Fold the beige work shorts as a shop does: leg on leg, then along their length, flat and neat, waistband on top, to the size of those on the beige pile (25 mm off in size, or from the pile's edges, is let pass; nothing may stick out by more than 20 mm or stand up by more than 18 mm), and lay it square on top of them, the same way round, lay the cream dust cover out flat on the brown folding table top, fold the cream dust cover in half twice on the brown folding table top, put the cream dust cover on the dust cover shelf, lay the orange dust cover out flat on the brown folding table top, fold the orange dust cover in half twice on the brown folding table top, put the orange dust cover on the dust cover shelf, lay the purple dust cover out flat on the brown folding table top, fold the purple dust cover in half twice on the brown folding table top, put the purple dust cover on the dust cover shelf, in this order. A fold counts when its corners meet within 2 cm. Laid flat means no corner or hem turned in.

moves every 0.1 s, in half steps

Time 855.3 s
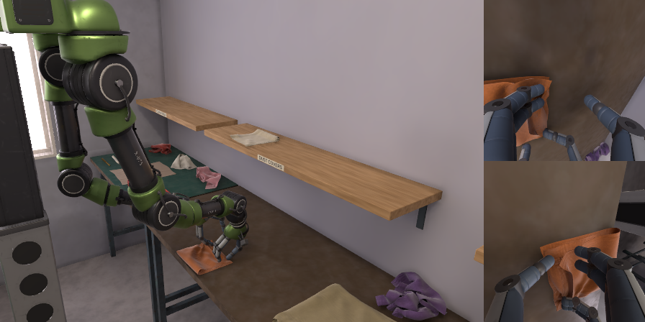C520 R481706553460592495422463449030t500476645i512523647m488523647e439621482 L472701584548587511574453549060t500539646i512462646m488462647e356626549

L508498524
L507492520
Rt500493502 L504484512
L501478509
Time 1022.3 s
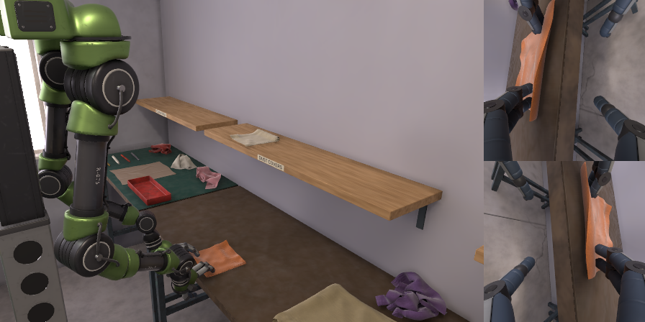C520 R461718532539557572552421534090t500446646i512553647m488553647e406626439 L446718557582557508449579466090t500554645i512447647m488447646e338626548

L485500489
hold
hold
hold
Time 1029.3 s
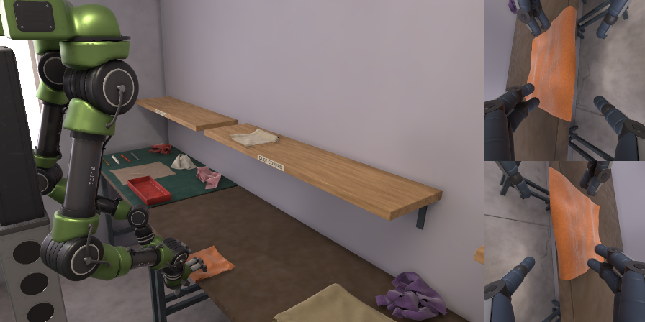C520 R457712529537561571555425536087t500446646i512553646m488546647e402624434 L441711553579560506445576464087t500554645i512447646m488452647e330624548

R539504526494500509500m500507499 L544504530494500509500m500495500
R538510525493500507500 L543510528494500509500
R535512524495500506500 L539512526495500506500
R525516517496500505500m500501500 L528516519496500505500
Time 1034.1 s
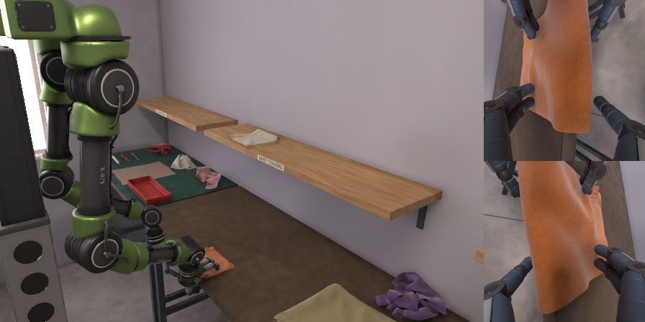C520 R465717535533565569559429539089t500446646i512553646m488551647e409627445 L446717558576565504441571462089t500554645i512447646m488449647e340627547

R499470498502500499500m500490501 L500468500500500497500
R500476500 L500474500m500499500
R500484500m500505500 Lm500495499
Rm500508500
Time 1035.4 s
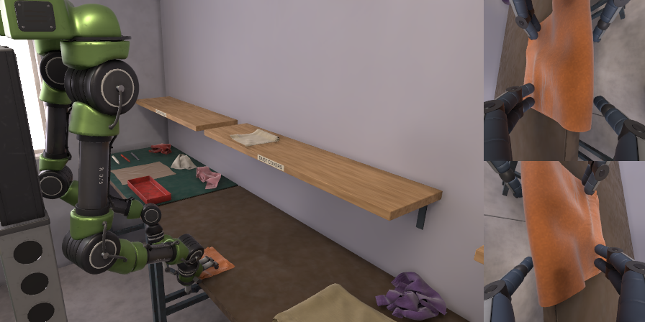C520 R464716535533565569559429539090t500446646i512553646m488553646e408627444 L446716558576565504441571461090t500554645i512447646m488447647e339627547

R506508505 L506510505
R511504509 L511504509
R514502509 L513500511
R514500509 L514500509
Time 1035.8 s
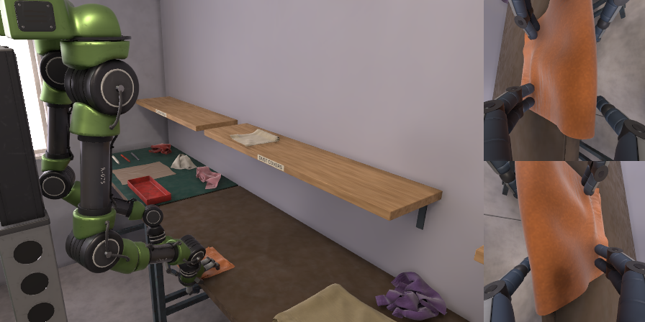C520 R465717536533565568559429539091t500446646i512553646m488554646e410628446 L447717559576565504441571461090t500554645i512447646m488447647e341627547

R514500509 L514498509
R514500509 L514498509
R514500509m500499501 L513500508
R510498507 L509500506
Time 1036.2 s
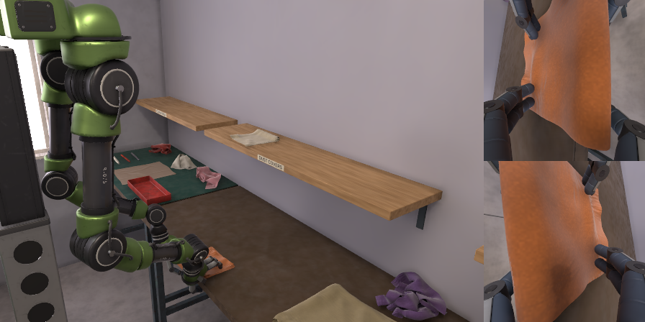C520 R468717538533565568559429539091t500446646i512553646m488554646e411628448 L450717560576565504441571461090t500554645i512447646m488447647e344628547

hold
hold
R500500500m500498500
hold
hold
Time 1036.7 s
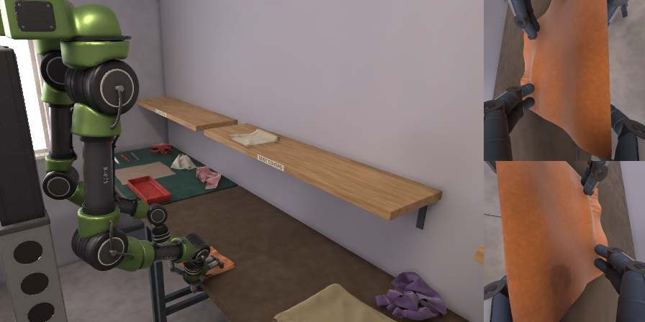C520 R469717538533565568559429539090t500446646i512553646m488553647e411628448 L450717561576565504441571461090t500554645i512447646m488447647e344628547

R499492498 L499490498
R498482497 L497482500
R495474496 L496474498
R494472495m500501500 L495472496
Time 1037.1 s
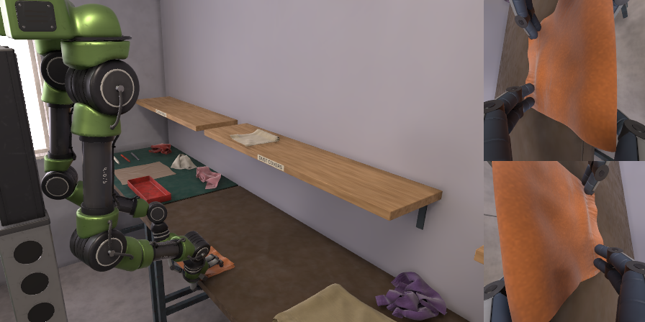C520 R468715538533565568559430539090t500446646i512553646m488552647e411628447 L450714561576565504441571461090t500554645i512447646m488447647e343628547

R486478491502500496500m500501500 L489478491502500496500
R478484484507500493500 L483486487504500492500
R472490478509500489500t500502500 L479492485507500490500
R468494476509500489500 L477494485508500487500
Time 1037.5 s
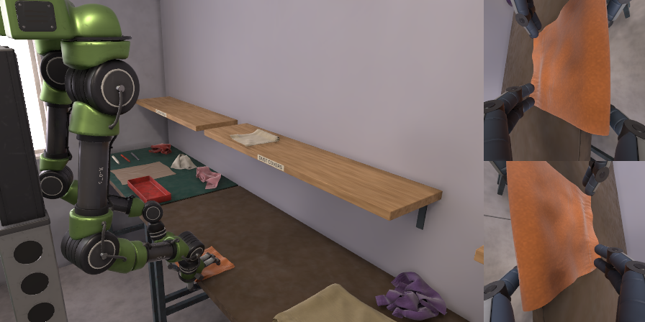C520 R465712536536562570556426537091t500445646i512553646m488553647e408627443 L448712559578562505444574463090t500554645i512447646m488447647e339627547

R476496480506500491500 L482496489
hold
R494500495
L499500498
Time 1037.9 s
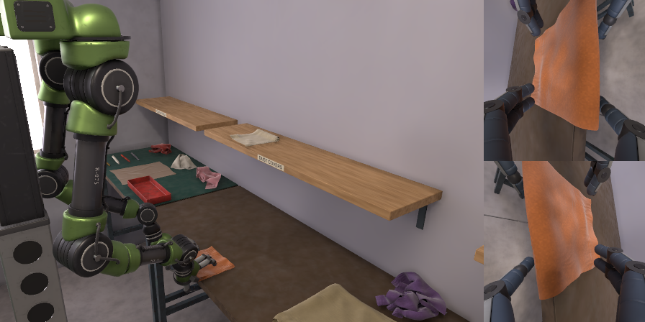C520 R463712534537559571554424535090t500446645i512553646m488553647e405626439 L446712558580559506446576464090t500554645i512447646m488447647e336626547

hold
hold
R490498493506500491500t500504500i500495500m500497500 L490498493506500491500t500495500i500505500m500504500
R481498484511500485500t500505500i500494500m500496500 L482498489513500483500i500506500m500505500
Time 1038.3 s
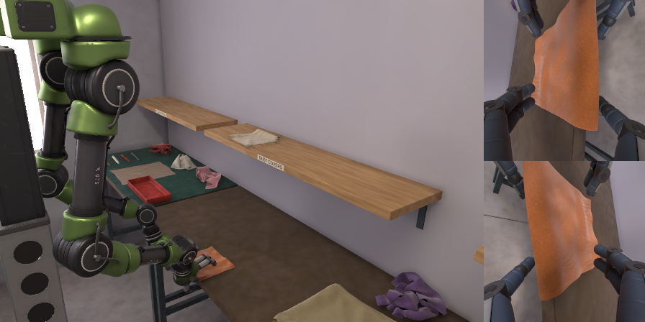C520 R463712533539558572553422534087t500448645i512551646m488552647e405626439 L446712557581558507448578465085t500552645i512450646m488449646e335626547

R474498477515500477500t500505500i500494500m500496500 L474498482515500477500t500495500i500506500m500505500
R472496476517500475500t500505500i500496500m500496500 L474496482517500475500t500499500i500501500m500501500
R479490481517500475500t500501500i500499500m500499500 L479490485517500475500t500492500i500506500m500506500
R487484489515500477500t500507500i500494500m500495500 L489484491514500478500t500498500i500502500m500503500
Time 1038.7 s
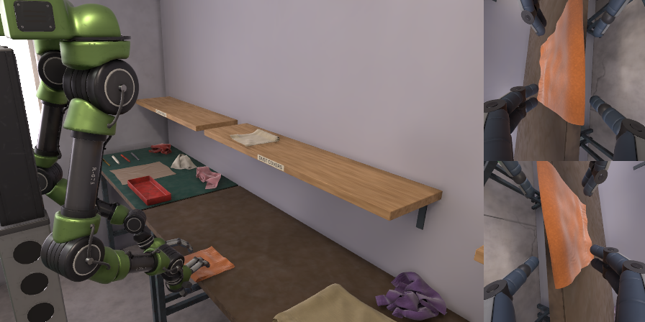C520 R459711530545546576542414527078t500452645i512546646m488548647e403624432 L443711555588546512458587473074t500546645i512455646m488454646e329624549

R494480495515500479500t500501500i500499500m500497500 L495480496512500479500t500493500i500506500m500506500
R497478500511500482500t500506500i500495500m500496500 L499478498511500482500t500501500i500499500m500500501
R499476498509500486500t500498500i500502500m500499500 L499476498509500486500t500502500m500499500
R499474498 L499474498
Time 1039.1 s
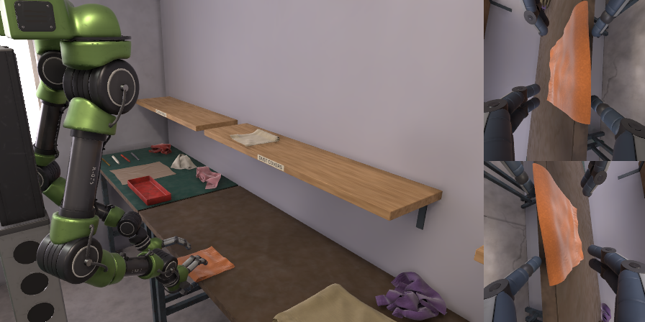C520 R459708530549537579534408522072t500455646i512544646m488545647e403622428 L442707555592537514466592478073t500546645i512456646m488455647e325623551

R500474500m500501500 L499474498504500495500
R498474501503500498500 L500474500
R499476498 L500476500500500497500
R499476498502500499500 L498476501500500497500
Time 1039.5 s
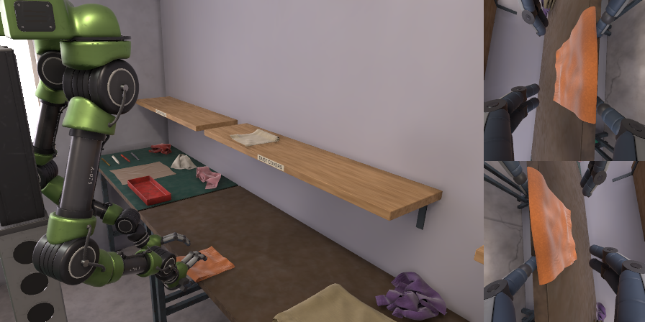C520 R459703530550535579532408521075t500453646i512545646m488545647e403621425 L442703555592535514468592479075t500547645i512455646m488454647e323622552

hold
R500490500
hold
R500498500
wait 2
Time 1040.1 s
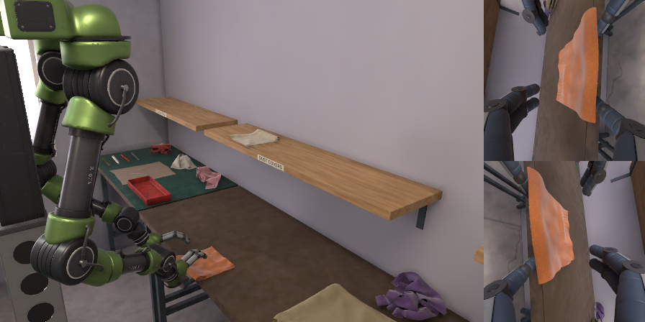C520 R459702530550535579532408521075t500453646i512545646m488545647e402621424 L442701555593535515469593479075t500547645i512455646m488454647e322621552

R497504500t500508500i500491500m500492500 L498504497t500491500i500509500m500508500
R495508496t500512500i500487500m500488500 L495508496t500488500i500512500m500512500
R494510495t500512500i500488500m500488500 L494510495t500488500i500512500m500512500
R494512495t500512500i500488500m500488500 L494512495t500488500i500512500m500512500
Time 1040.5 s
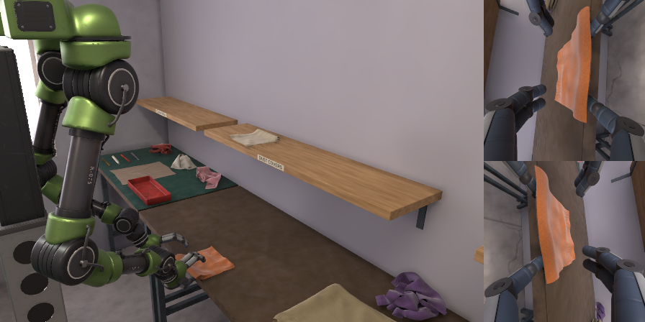C520 R458703529550535579532407521052t500465646i512534646m488534647e402621424 L441703554593534515469593479052t500535646i512466646m488466647e322621552

R494514495 L494514495t500489500i500511500m500512500
R492512496t500507499m500495499 L492514496t500494499i500504500m500505500
R495508496t500503500m500497500 Lt500497500i500502500m500502500
Rt500505499i500497500m500496499 L496504498t500496499i500503499m500503499
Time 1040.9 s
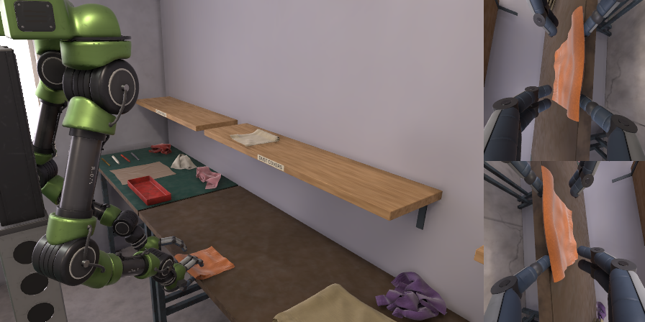C520 R457705529550535579532407521038t500472645i512527646m488527647e403621424 L440704554593535515469593479037t500527645i512473646m488473647e322621553

Rt500513497i500490498m500489498 Lt500487497i500510498m500510498
Rt500502500i500498500m500498500 Lt500497500i500502500m500503500
Rt500509498i500493499m500493499 Lt500491498i500507499m500508499
Rt500495502i500502501m500503501 Lt500506502i500497501m500497501
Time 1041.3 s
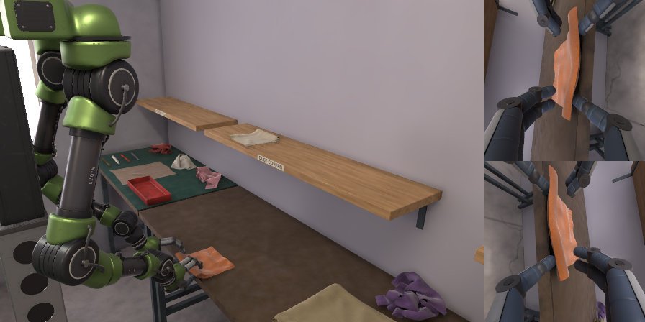C520 R457705529550535579532408521023t500481644i512521646m488521646e403621424 L440705554593535514469593479021t500518644i512480645m488480646e322621553

hold
R501498502 L503496500
R505494504498500501500 L504494502498500504500
R506492505498500504500 L507490503
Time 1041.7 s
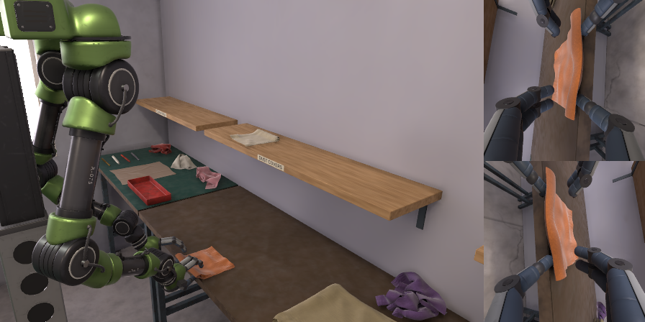C520 R457704529550535579532408521032t500475646i512523646m488524646e403621424 L441704554592535514468592479031t500525646i512476646m488476646e322621553

R507490507496500505500 L508490504496500505500
R510492507496500505500 L508492504496500505500
R514494509496500505500 L509494506496500505500
R515496511496500505500 L509496506496500505500
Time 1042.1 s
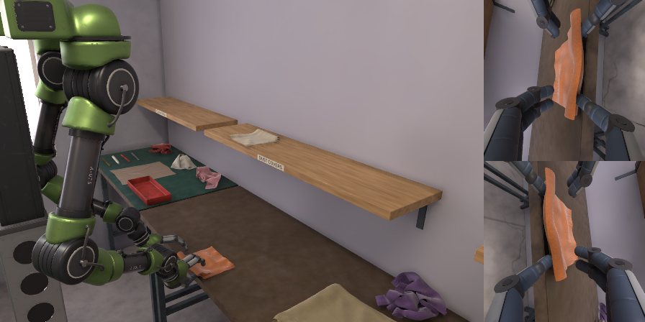C520 R459703530549538579535409523032t500475646i512523646m488524646e402621426 L442703555591538514465591477032t500525646i512476646m488476646e323622551

R515496511496500505500 L509498506496500505500
R510498507
hold
hold
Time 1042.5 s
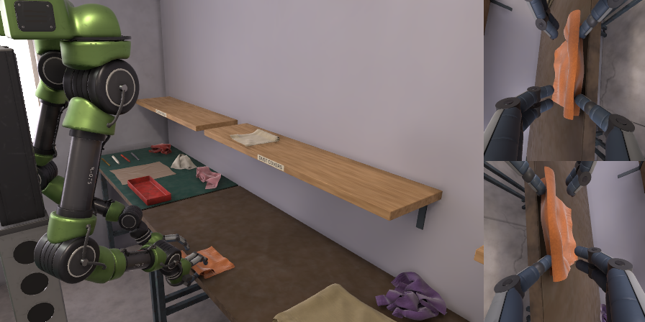C520 R460703531548540578537410524032t500475646i512523646m488524646e402622428 L443703555591540513464590476032t500525646i512476646m488476646e324622550

hold
hold
R499504498t500506500i500496500m500495500 L499502498t500495500i500504500m500505500
R496508498 L499506498502500499500
R495510496502500499500t500506500i500495500 L498510497t500495500i500504500m500505500
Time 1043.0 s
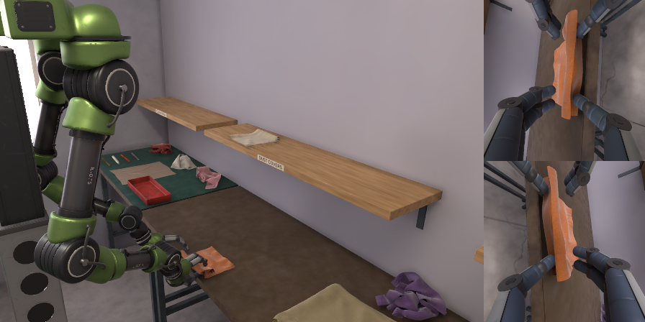C520 R460704531548540578537410524024t500480646i512520646m488520646e402622428 L443704555591540513464590476024t500521646i512479646m488480646e324622550

R495510496t500506500i500495500m500495500 L496512498t500495500i500504500m500505500
R496508498t500506500i500495500m500495500 L496508498502500499500t500495500i500504500m500505500
R497504500502500499500t500506500i500495500 Lt500495500i500504500m500505500
R499502498t500506500i500495500m500495500 L499502498t500495500i500504500m500505500
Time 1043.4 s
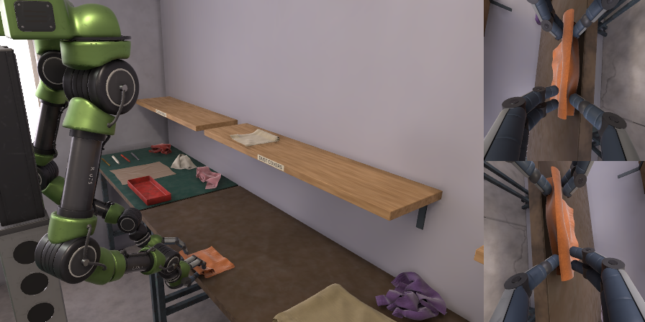C520 R460705531548539578536410523012t500487646i512515646m488515646e402622428 L442705555591539514464591477014t500515646i512484646m488485647e324622551

Rt500506500i500495500m500495500 Lt500495500i500504500m500505500
Rt500506500i500495500m500495500 Lt500495500i500504500m500505500
R500500500t500506500i500495500m500495500 Lt500495500i500504500m500505500
Rt500506500i500495500m500495500 Lt500495500i500504500m500505500
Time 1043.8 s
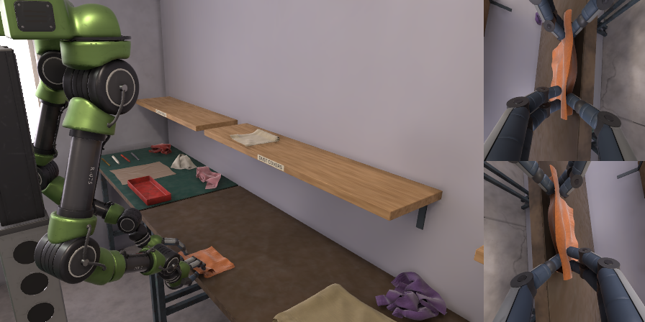C520 R460705531548539578536410523003t500492647i512511647m488512647e402622428 L442705555591539514464591477003t500509646i512488646m488491647e324622551

Rt500507499i500494499m500494499 Lt500494500i500504500m500505500
Rt500502499i500493499m500493499 Lt500494500i500505500m500506500
Rt500502498i500492499m500495499 Lt500495499i500506500m500507499
Rt500513494i500490496m500491496 Lt500498498i500507499m500508498
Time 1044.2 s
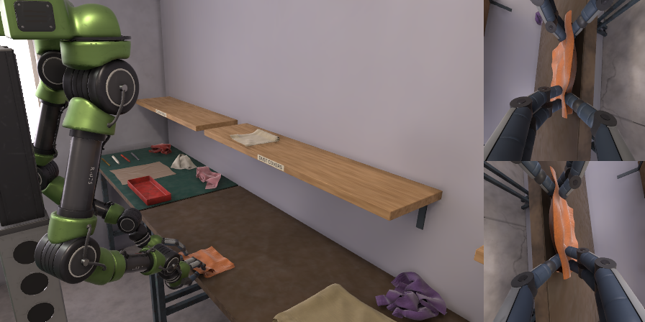C520 R460705531548539578536410523002t500491647i512509648m488510648e402622428 L442705555591539514464591477001t500508647i512489648m488492648e324622551

Rt500522489i500485492m500485493 Lt500498498i500508499m500504498
Rt500529484i500480489m500480490 Li500509498
Rt500527484 Li500509499
Lt500495498i500505498m500505498
R501494502 L501494502t500485493i500511494m500512495
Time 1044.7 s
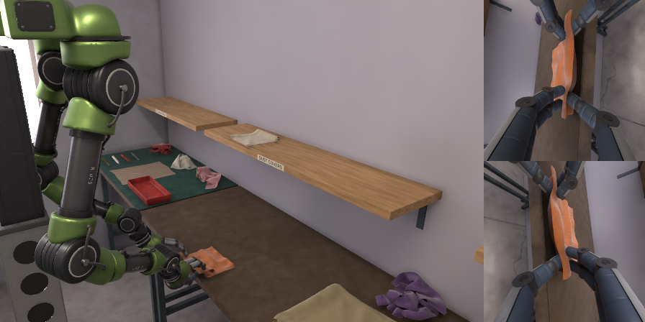C520 R460705531548539578536410523000t500493646i512510648m488510648e402622428 L442705555591539514464591477001t500511647i512493649m488493648e324622551

R504486502499500498500 L504486502t500477488i500517490m500518491
R505478504500500497500 L508478504500500497500t500473485i500521489m500521489
R506474505 L510474503
R506472505 L510472503
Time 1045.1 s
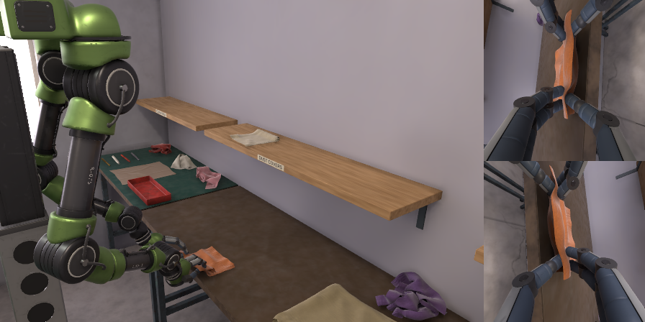C520 R460702531549538578535409523000t500493646i512510648m488510648e402622427 L443702555591539514465591477000t500509646i512492648m488495647e324622551

R506472505502500499500 L510472503502500499500
R509466506 L511466505502500499500
R512458506502500496500 L513458508502500496500
R513448508502500496500 L514450509502500496500
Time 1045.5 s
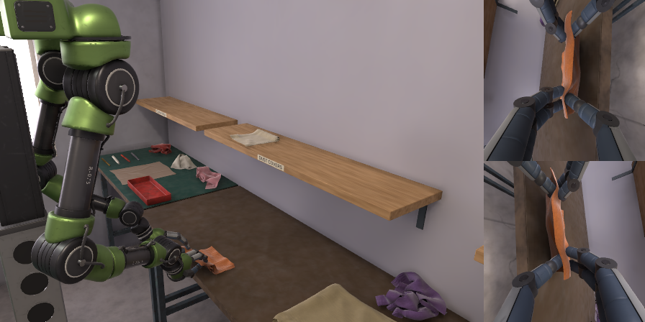C520 R462697532549538579534409522000t500493646i512510648m488510648e401621427 L445697556592538514466591478000t500509646i512492648m488495647e323622550

R514444509502500496500 L514444509502500496500
R514442509502500496500 L514442509502500496500
R514442509502500496500 L514442509502500496500
R517440510502500496500 L517440510502500496500
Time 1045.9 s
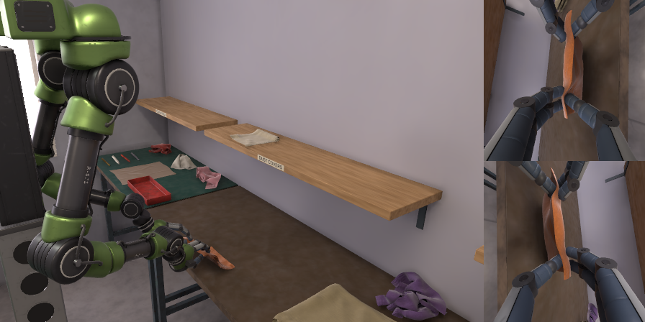C520 R464689534550536579532408522000t500493646i512510648m488510648e399621426 L447688557592536514468592479000t500509646i512492648m488495647e321621549

R521438512504500495500 L523438511504500495500
R525436511 L525436511
R528436512504500495500 L529436513
R529436513 L529436513502500496500
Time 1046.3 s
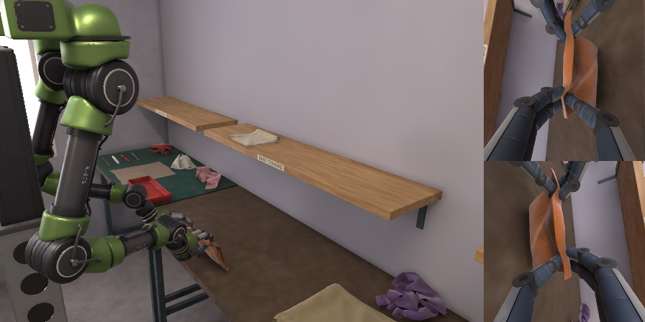C520 R468679536550534580530407520000t500493646i512510648m488510648e398620426 L451679559593534515469593480000t500509646i512492648m488495647e322621548

R529438513 L529436513504500495500
R528438512502500496500 L528438512
R527440510504500495500 L527442510504500495500
R526442508504500495500 L524444510504500495500
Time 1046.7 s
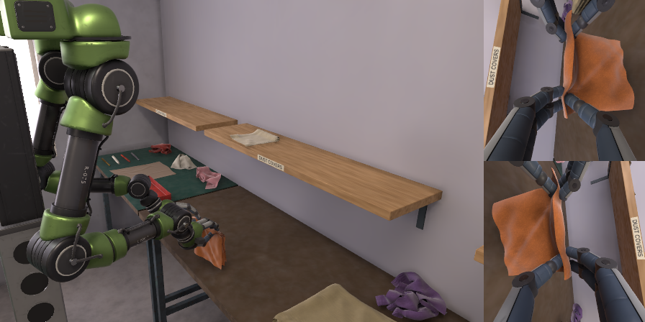C520 R472669537551532580529406519000t500493646i512510648m488510648e397621429 L456669561594531515471594482000t500509646i512492648m488495647e324622547

R525444507504500495500 L523444508504500495500
R521454505504500495500 L518454504
R514470502 L512470503502500496500
R506486501
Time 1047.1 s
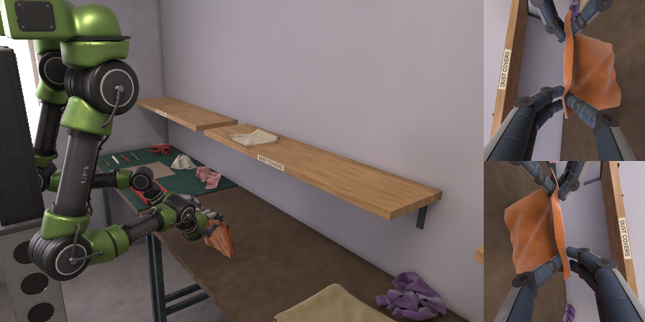C520 R476662539551529581526405517000t500493646i512510648m488510648e397622431 L459662562594529515473595483000t500509646i512492648m488495647e325623547

hold
hold
hold
hold
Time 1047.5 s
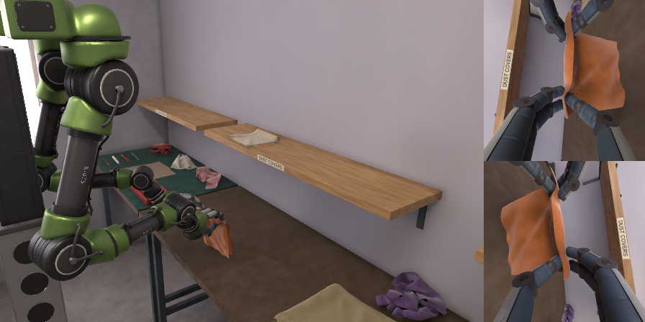C520 R476661539552528581526405517000t500493646i512510648m488510648e397622431 L459661562595528515474595483000t500509646i512492648m488495647e325623547

R499494498 L499496498
R499482498e500482500 L499482498e498482501
R500464500e500464500 L499464498e500464500
R500446500e500448500 L499446498e500448500
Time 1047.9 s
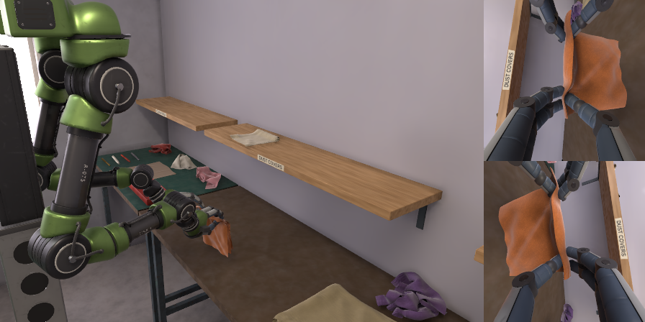C520 R476659539552528581526405517000t500493646i512510648m488510648e397620430 L459659562595528515474595483000t500509646i512492648m488495647e325621548

R500432500e500442500 L500432500e500442500
R499430498e500442500 L498430501e500442500
R499436498e500442500 L498436501e500442500
R499442498e500442500 L500440500e500442500
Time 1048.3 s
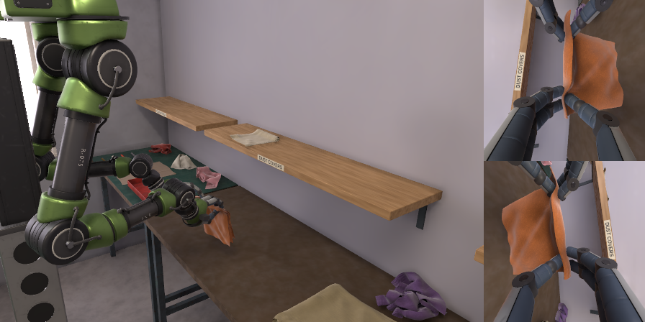C520 R476648539552528581526405517000t500493646i512510648m488510648e396611430 L459648562595528515474595483000t500509646i512492648m488495647e325612547

R500442500e500442500 L499442498e500442500
R500444500e500442500 L499444498e501442502
R500454500e501442502 L499454498e501442502
hold
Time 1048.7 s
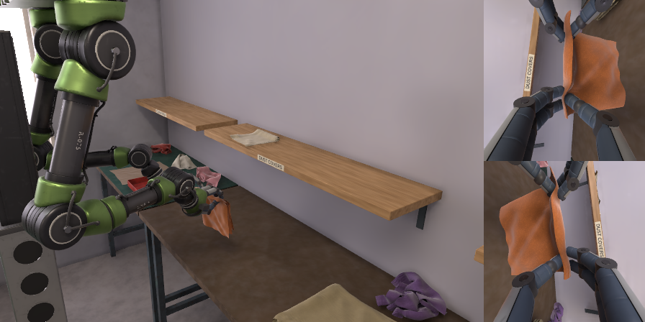C520 R476640539552528581526405517000t500493646i512510648m488510648e397602431 L459640562595528515474595483000t500509646i512492648m488495647e325603548

hold
hold
hold
hold
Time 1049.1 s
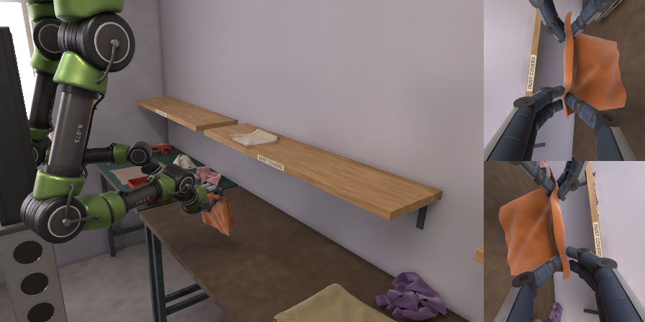C520 R476638539552528581526405517000t500493646i512510648m488510648e397599431 L459638562595528515474595483000t500509646i512492648m488495647e325600548

hold
hold
hold
hold
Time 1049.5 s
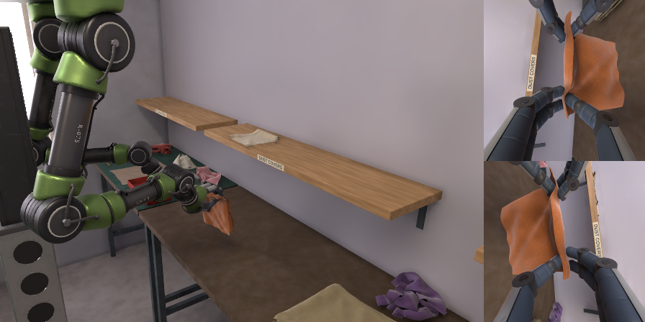C520 R476638539552528581526405517000t500493646i512510648m488510648e397599431 L459638562595528515474595483000t500509646i512492648m488495647e325600548

hold
hold
hold
hold
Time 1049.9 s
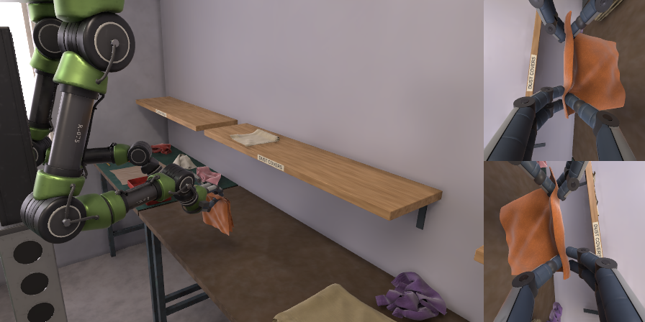C520 R476638539552528581526405517000t500493646i512510648m488510648e397599431 L459638562595528515474595483000t500509646i512492648m488495647e325600548

hold
hold
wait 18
R500494500 L501494502
R512466506503500498500 L513464508502498496500
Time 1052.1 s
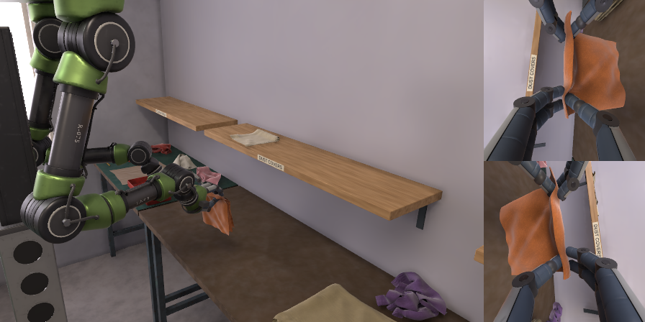C520 R476638539552528581526405517000t500493646i512510648m488510648e397599431 L459638562595528515474595483000t500509646i512492648m488495647e325600548

R525434514505500494500 L527432517505498494500
R537408520506500491500 L536406523506500491500
R542396524506500491500 L542394527507500490500
R545392524507500490500 L544390527507500490500
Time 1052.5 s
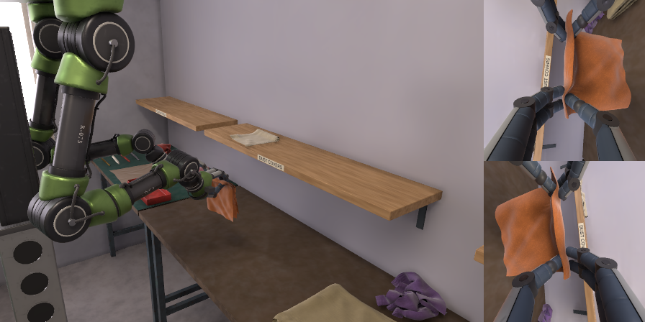C520 R482624542553524582522403514000t500493646i512510648m488510648e398600434 L465624565596524516479597486000t500509646i512492648m488495647e329601547

R545390524507500490500 L546390526507498490500
R547392528507500490500 L547390528506500491500
R550392528506500491500 L550390528506500491500
R552394531506500491500 L551390530506500491500
